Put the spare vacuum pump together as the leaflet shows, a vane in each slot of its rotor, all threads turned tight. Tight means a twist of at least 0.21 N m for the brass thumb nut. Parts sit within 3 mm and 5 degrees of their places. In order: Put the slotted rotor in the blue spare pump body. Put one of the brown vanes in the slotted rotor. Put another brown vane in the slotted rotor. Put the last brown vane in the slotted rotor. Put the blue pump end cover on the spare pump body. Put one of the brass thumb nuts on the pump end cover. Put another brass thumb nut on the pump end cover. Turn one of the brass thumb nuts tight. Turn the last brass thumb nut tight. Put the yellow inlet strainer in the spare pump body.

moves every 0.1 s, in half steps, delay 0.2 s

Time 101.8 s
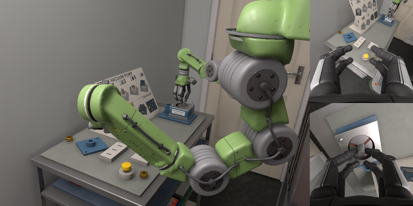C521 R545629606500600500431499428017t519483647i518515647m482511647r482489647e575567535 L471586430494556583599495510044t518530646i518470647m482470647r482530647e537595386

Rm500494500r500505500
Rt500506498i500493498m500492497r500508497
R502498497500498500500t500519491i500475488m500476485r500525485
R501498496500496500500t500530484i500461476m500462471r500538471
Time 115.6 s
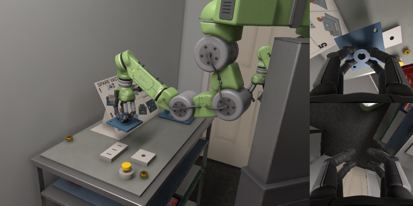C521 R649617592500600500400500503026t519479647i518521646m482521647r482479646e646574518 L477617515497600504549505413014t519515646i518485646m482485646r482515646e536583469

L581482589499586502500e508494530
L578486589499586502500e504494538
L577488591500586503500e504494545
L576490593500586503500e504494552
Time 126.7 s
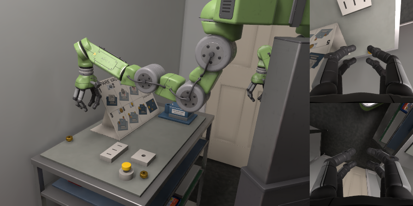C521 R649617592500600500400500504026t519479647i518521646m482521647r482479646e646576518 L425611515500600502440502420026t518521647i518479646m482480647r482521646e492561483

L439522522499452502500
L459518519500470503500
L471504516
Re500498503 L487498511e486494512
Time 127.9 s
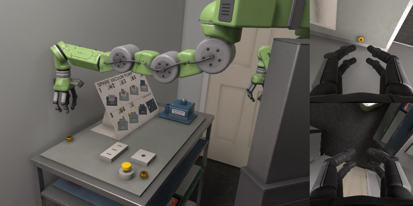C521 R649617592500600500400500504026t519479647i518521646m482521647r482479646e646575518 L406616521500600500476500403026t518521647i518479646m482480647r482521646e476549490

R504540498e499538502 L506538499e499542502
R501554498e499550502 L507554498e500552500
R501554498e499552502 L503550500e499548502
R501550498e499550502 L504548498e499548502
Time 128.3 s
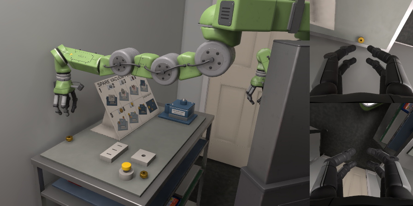C521 R649624592500600500400500504026t519479647i518521646m482521647r482479646e646582518 L406622521500600500476500403026t518521647i518479646m482480647r482521646e476556490

R504542498e500544503 L504540498e499544502
R504540498e500542503 L504538498e499540502
R504540498e500542503 L504538498e499540502
R501542498e500542503 L504538498e499542502
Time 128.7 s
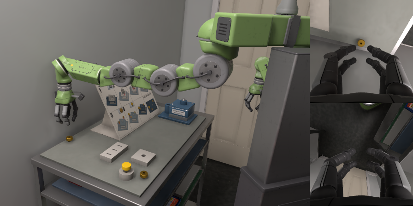C521 R649634592500600500400500504026t519479647i518521646m482521647r482479646e646592517 L406633521500600500476500403026t518521647i518479646m482480647r482521646e476566490

R501540498e500542503 L504538498e499542502
R501540498e500542503 L504538498e499540502
R503534500e499536504 L504532498e500538500
R503522500e499528504 L504520498e499530502
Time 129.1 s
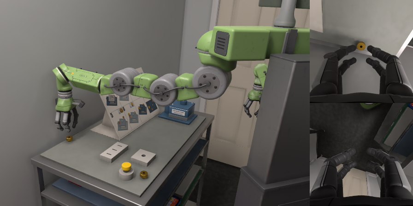C521 R649643592500600500400500504026t519479647i518521646m482521647r482479646e646601518 L406641521500600500476500403026t518521647i518479646m482480647r482521646e476575490

hold
hold
hold
hold
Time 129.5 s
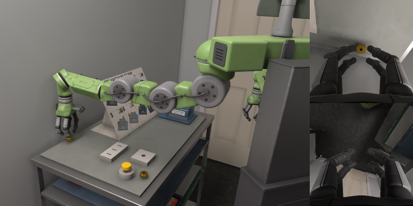C521 R649647592500600500400500503026t519479647i518521646m482521647r482479646e646605518 L406645521500600500476500403026t518521647i518479646m482480647r482521646e476578490

hold
L507512498
L510524497
L508528499
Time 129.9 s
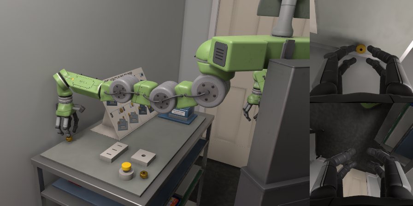C521 R649647592500600500400500503026t519479647i518521646m482521647r482479646e646605518 L406646521500600500476500403026t518521647i518479646m482480647r482521646e476579490

L506522499t500497500i500502500m500503500r500498500
L504520498t500495500i500505500m500505500r500495500
L504518498t500495500
L503508500500502500500t500495500i500505500m500505500r500495500
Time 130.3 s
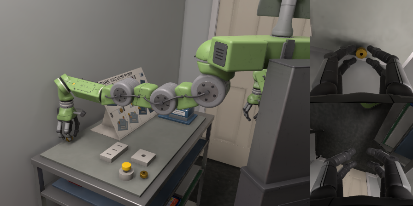C521 R649647592500600500400500504026t519479647i518521646m482521647r482479646e646605518 L407653521500600500476500403020t518518647i518482646m482482647r482518646e477582490

L503502500t500495500i500505500m500505500r500495500
Lt500495500i500505500m500505500r500495500
Lt500495500i500505500m500505500r500495500
Lt500495500i500505500m500505500r500495500
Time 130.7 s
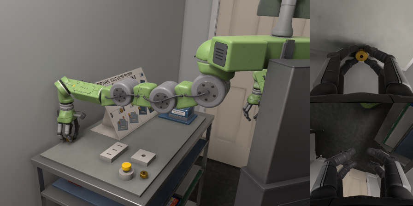C521 R649647592500600500400500504026t519479647i518521646m482521647r482479646e646605518 L406654521501600500475500403010t518513647i518486647m482487647r482513647e476582490

Lt500494500i500505500m500505500r500495500
Lt500494500i500500499m500506500r500500499
Lt500494499i500499499m500507499r500501499
Lt500496498i500506498m500507497r500494498
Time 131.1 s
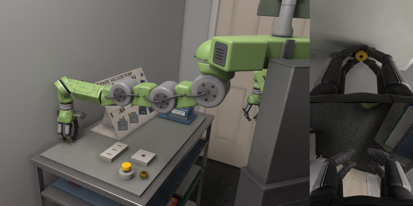C521 R649647592500600500400500504026t519479647i518521646m482521647r482479646e646605518 L406653521500600500475500403004t518508648i518488647m482490648r482511647e476582490

Lt500493496i500512496m500511494r500488496
Lt499490494i500517494m500514492r500484494
Li500515494
hold
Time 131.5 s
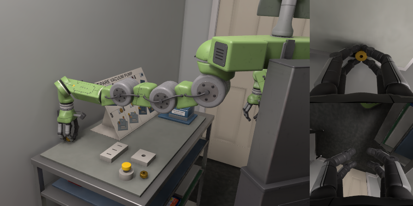C521 R649647592500600500400500504026t519479647i518521646m482521647r482479646e646605518 L406654521501600500475500403000t519506646i518491646m482493646r482508646e476582490

Lt499492496
L507496498
L508496499
L507496500
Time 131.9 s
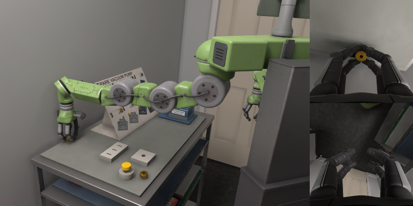C521 R649647592500600500400500504026t519479647i518521646m482521647r482479646e646605518 L407654521501600500475500403000t519506646i518491646m482493646r482508646e477582490

hold
L506496499
hold
L504494498
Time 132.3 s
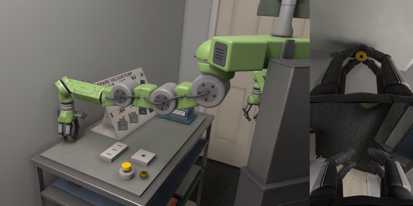C521 R649647592500600500400500504026t519479647i518521646m482521647r482479646e646605518 L407654521500600500475500403000t519506646i518491646m482493646r482508646e477583490

L504488498
L506480495502496501500
L521466485503482502500
L539454474505470504500
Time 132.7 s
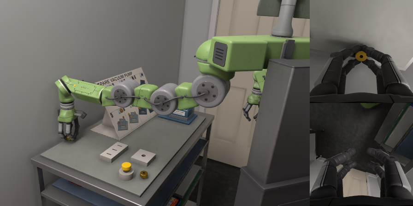C521 R649647592500600500400500504026t519479647i518521646m482521647r482479646e646605518 L407652521500600500476500403000t519506646i518491646m482493646r482508646e478583489

L560452465508460503500e559560466
L574454460509456504500
L587458459510450503500
L599456463513446502500
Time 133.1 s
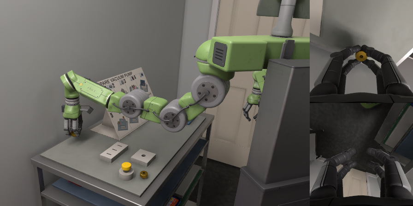C521 R649647592501600500400501504026t519479647i518521646m482521647r482479646e646605518 L418643515496600505502505400000t519506646i518491646m482493646r482508646e490595482

L609456476514444501500
L614456489516446499500
L613462511512448497500e591508477
Re500500503 L610468533512448494500e573518492
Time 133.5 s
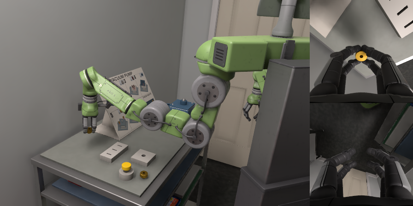C521 R649647592501600500400501504026t519479647i518521646m482521647r482479646e646605518 L439634510489599513539516409000t519507646i518491646m482493646r482508646e512599473

L603476553509448491500
L596480568507450490500
L588484579505452489500
L582488587502454487500
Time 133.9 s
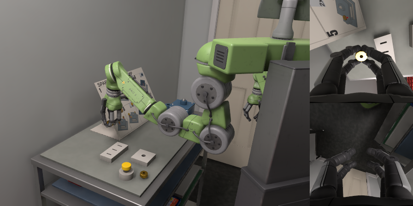C521 R649647593500600500400500504026t519479647i518521646m482521647r482479646e646605518 L463628522487598515573520434000t519507646i518491646m482493646r482508646e525603473

L577492591501454486500
L575494594499456487500
L575494594497458488500
L575492594497458488500e506470556
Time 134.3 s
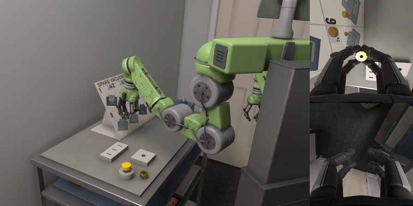C521 R649647592500600500400500503026t519479647i518521646m482521647r482479646e646605518 L477627539491599512590513458000t519507646i518491646m482493646r482508646e528601481

L573492593497458490500e505474561
L573492593499460492500
L575494590499462492500
L577494588499462494500
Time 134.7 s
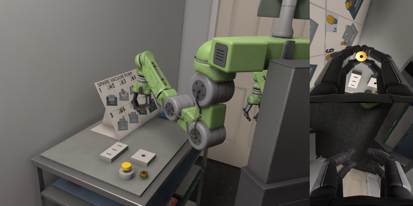C521 R649647593500600500400500504026t519479647i518521646m482521647r482479646e646604518 L492625559495600506599506486000t519507646i518491646m482493646r482508646e530594494

L579490585501464496500
L582488585501466496500
L584488581501466496500e524470562
L585488580501468496500e526474566
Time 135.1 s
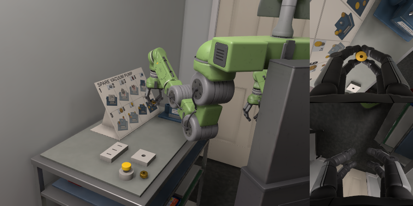C521 R649647593500600500400500504026t519479647i518521646m482521647r482479646e646604518 L509624577497600504599502512000t519507646i518491646m482493646r482508646e534586506

L585488574500470497500
L581488569500474497500e528474560
L567494554500478497500e525482551
L549502538500484497500
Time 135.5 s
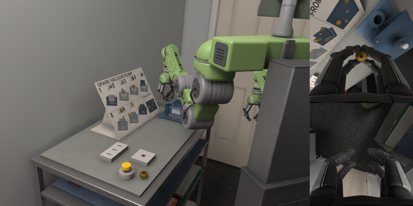C521 R649647593500600500400500504026t519479647i518521646m482521647r482479646e646605518 L526622594499600501594501533000t519507646i518491646m482493646r482508646e540580519

L527514520500490497500
L510526507
L500524500
L498512496503500500500
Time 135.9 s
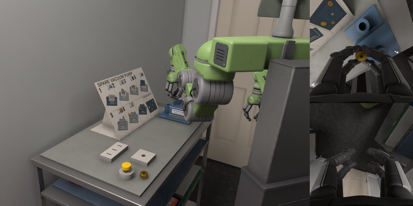C521 R649647593500600500400500503026t519479647i518521646m482521647r482479646e646605518 L534625599500600500592500540000t519507646i518491646m482493646r482508646e543579524

hold
hold
hold
hold
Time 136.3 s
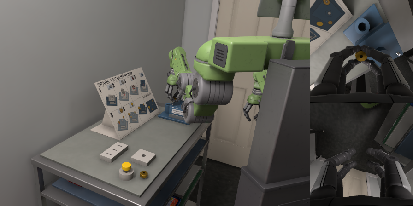C521 R649647593500600500400500504026t519479647i518521646m482521647r482479646e646605518 L534627599501600501592499540000t519507646i518491646m482493646r482508646e543581523

hold
L495498496
L495500496
hold
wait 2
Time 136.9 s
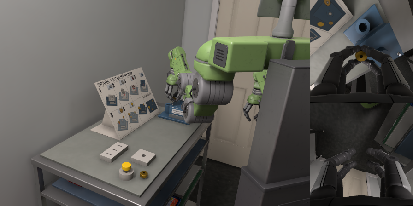C521 R649647593500600500400500504026t519479647i518521646m482521647r482479646e646605518 L533627599501600501592499540000t519507646i518491646m482493646r482508646e542581523

L498500496
L495504496
L495508496
L498508496
hold
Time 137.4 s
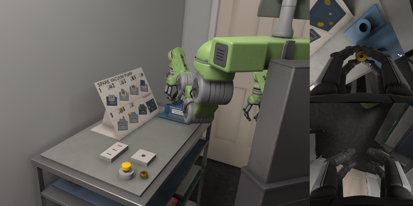C521 R649647593500600500400500504026t519479647i518521646m482521647r482479646e646605518 L533628599501600501592499540000t519507646i518491646m482493646r482508646e542581523

hold
hold
L500500497499498502500
L500504497
L500506497
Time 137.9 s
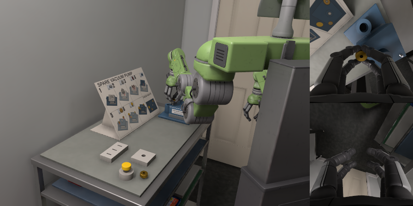C521 R649647593500600500400500504026t519479647i518521646m482521647r482479646e646605518 L533629599500600501591500541000t519507646i518491646m482493646r482508646e542582523

L498504496
L498504496
L500504497
hold
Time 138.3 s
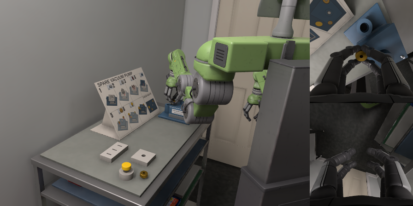C521 R649647593500600500400500504026t519479647i518521646m482521647r482479646e646605518 L532630599500600501591500541000t519507646i518491646m482493646r482508646e542583523

hold
L500502497500550500500t499490495i500515493m500513493r500486493
L500502497500598500500i500516493m500515493r500484493
L500500497500620500500t499489495i500516492
L500500497499622502500t499490495
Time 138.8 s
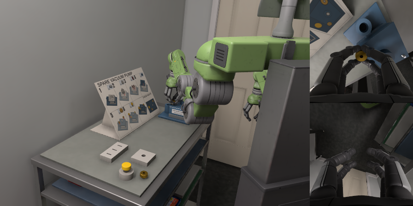C521 R649647592500600500400500504026t519479647i518521646m482521647r482479646e646605518 L532630599500600501600500509000t519506646i518491646m482493645r482508646e542584524

L500500497499622502500r500485493
L501500496500622500500t499490495
L501498496500622500500
L501498496500622500500e498508506
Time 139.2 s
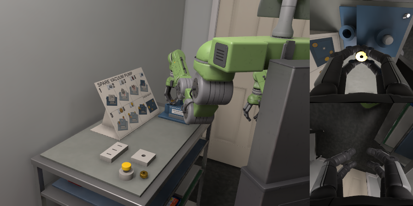C521 R649647593500600500400500504026t519479647i518521646m482521647r482479646e646605518 L532630599500600501570501429000t520505646i518491646m482494645r482507646e542588525

L501498496500622500500e499500504
L501498496500622500500e499498504
L501498496499622502500e499498504
L501498496499622502500e500498503
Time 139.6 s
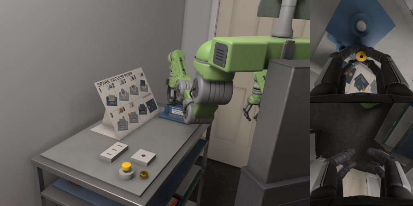C521 R649647593500600500400500504026t519479647i518521646m482521647r482479646e646604518 L532630599500600501501501400000t520505645i518491646m482494645r482507646e542589525

L501498496500620500500e499498502
L501496496500620500500e499498502
L501496496502622501500e499498502
L501496496502622501500
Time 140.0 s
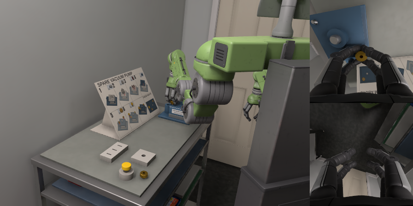C521 R649647593500600500400500504026t519479647i518521646m482521647r482479646e646604518 L532631599500600500417500444000t520504645i518491646m482494645r482507646e542589525

Re499502504 L499496494500622503500e500498503
L499496494499622502500
L499496494500622500500
L498496496500622500500
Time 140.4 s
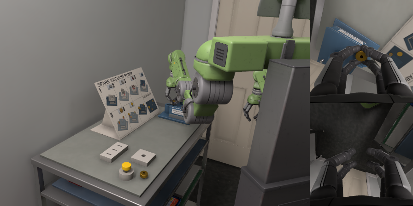C521 R649647593500600500400500504026t519479647i518521646m482521647r482479646e646605518 L533631599500600500402500518000t520505645i518492646m482496645r482506645e542589525

L498494496502622501500
L498494496502622501500
L498494496502620501500
L498494496500620500500
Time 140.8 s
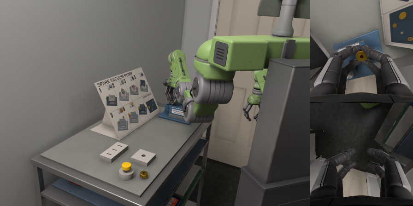C521 R649647593500600500400500504026t519479647i518521646m482521647r482479646e646605518 L533631599500600500451500587000t520504645i518492646m482496645r482506645e542593526

L498494496500622500500
L497494498500614500500
L500494497502572501500
L500494497502528501500
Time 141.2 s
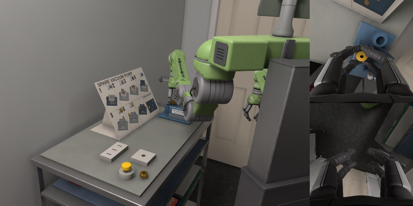C521 R649647593500600500400500503026t519479647i518521646m482521647r482479646e646605518 L533631599500600500544500590000t520504645i518492646m482496645r482506645e542596527

Le500460493
hold
L500498497500500500500
hold
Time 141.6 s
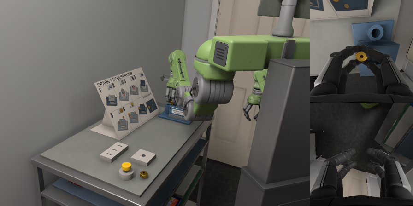C521 R649647593500600500400500503026t519479647i518521646m482521647r482479646e646605518 L533631599499600500555500583000t520504645i518492646m482496645r482506645e542596527

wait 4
Lm500511494
Lm500510494r500488493
hold
Lt499494497i500513494m500507495r500491495
L500494497t499502500i500504498m500497499r500501499
Lt499511501i500495500m500487501r500511501
L500494497501498498500t499512501i500492501m500484502r500514502
Lt498513502i500492501m500485503r500513502
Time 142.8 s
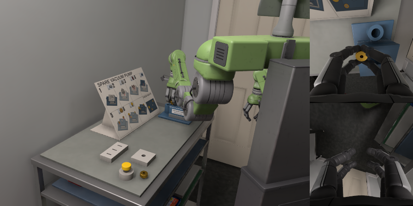C521 R649647593500600500400500504026t519479647i518521646m482521647r482479646e646605518 L533631599499600500555500583000t520506645i518490646m482493644r482508645e542596527

Li500494501e499488502
Lt499502500i500498500m500499500r500501500
Re500502503 Lt500499500m500502500e500490500
Li500501500m500503500r500498500
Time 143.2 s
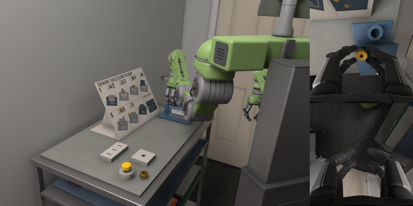C521 R649647593500600500400500504026t519479647i518521646m482521647r482479646e646605518 L533630599500600501555500584020t518519647i518483647m482479647r482520647e542595527

R500498497 Lr500498500
Lt500499500m500502500r500498500
hold
hold
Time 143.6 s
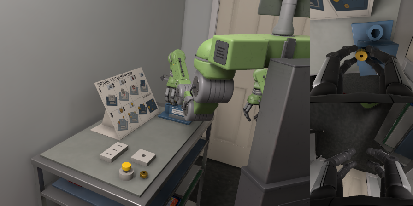C521 R649647593500600500400500504026t519479647i518521646m482521647r482479646e646605518 L533630599500600501555500584018t518517647i518483647m482482647r482518647e542594527

R484494491500496500500 L500490497m500501500r500499500
R458490479500490500500e487510491 L500478497
R425488467500482500500e479518485 L498466496
R400490457500474500500e474518478 L498460496
R385490451500470500500e471514476 L489456487502498501500t500506500i500494500m500494500r500506500
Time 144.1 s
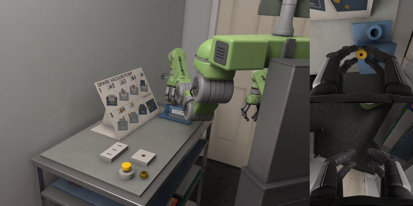C521 R641646589500600500400500497026t519479647i518521646m482521647r482479646e644607515 L533627599500600501555500584017t518516647i518483647m482483647r482517647e542592527

R379496449500470500500 L476458475502492501500t500512500i500488500m500489500r500511500
R376498446499470502500 L453466453503486502500t500516500i500484500m500484500r500516500
R376500446499470502500 L431476432506482505500t500516500i500483500m500483500r500517500
R376500446499468502500 L416486419508480506500
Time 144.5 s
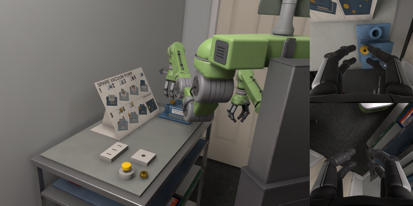C521 R617645579501600501403501475026t519479647i518521646m482521647r482479646e638609509 L528618595499600502550499587037t518527647i518474647m482474647r482526647e540585523

R377500447499468502500e464502501 L409492414506478505500
R376500449499470502500e459502505 L408498413506478505500
R378502450499470502500e454500509 L409500414506478505500t500501500
R379502449499468502500e449500509 L409500414508478503500e476516435
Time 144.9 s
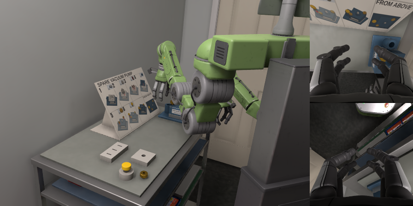C521 R591645569501600501411501454026t519479647i518521646m482521647r482479646e631608508 L509616578494599508536494593059t518537647i518463647m482463647r482537647e534589507

R379500449499468502500e444494509 L409502414508478503500e476516438
R377500447499470502500 L413502416508478503500
R377500447500470503500 L421500422506480505500
R382502451500470503500e434482506 L433500436505484504500e480524470
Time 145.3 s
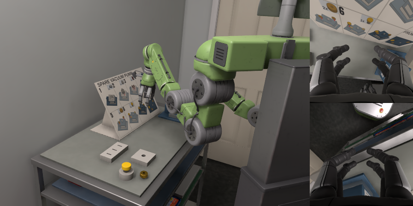C521 R562646557501600500425501434026t519479647i518521646m482521647r482479646e619607510 L488617558490599514520488597059t518538647i518462647m482462647r482538647e530593494

R390500454500472503500e463484503 L449498451503488502500e481520481
R408500463500476503500 L471498469502492501500
R430498471499482502500 L491498486
R456498483499488502500
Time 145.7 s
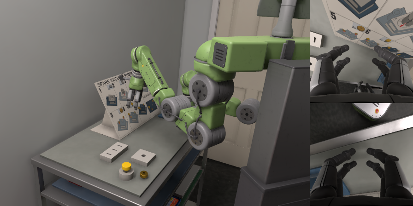C521 R542646549501600501438501422026t519479647i518521646m482521647r482479646e606603510 L479617550488598516512486598060t518538647i518462647m482462647r482538647e526597488

R483498493
hold
hold
hold
